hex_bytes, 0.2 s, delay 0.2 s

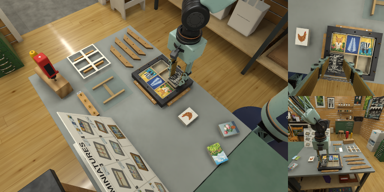R 166 689 515, 0 100 0, -63 0 78, 54. Base. Camera 1583, 1 86 51, 100 -1 0

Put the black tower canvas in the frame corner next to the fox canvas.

802801844800800800BA6800800800
